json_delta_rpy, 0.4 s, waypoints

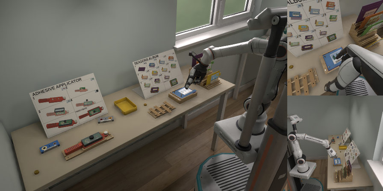R 455 252 128, -16 58 -80, 79 -41 -45, 81, tips 21 -3 177, 21 136 178, 9 62 106, -14 57 94, -30 56 84. Base. Camera -716 944 924, 80 -25 -54, -32 -95 -4

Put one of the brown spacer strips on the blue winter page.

{"arm": {"position": {"x": -11.8, "y": 68.7, "z": -19.4}, "rotation": {"roll": -13.5, "pitch": -8.4, "yaw": 21.2}, "thumb": {"thumb_x": 0.1, "thumb_y": 0.1, "thumb_z": 0.0}, "index": {"index_x": 0.1, "index_y": 0.0, "index_z": 0.0}, "middle": {"middle_x": 0.0, "middle_y": -0.1, "middle_z": 0.0}, "ring": {"ring_x": 0.0, "ring_y": 0.1, "ring_z": 0.0}, "little": {"little_x": -0.1, "little_y": 0.6, "little_z": -0.3}}, "base": {"forward": 0.1, "left": -0.1, "turn_left": 0.0}}
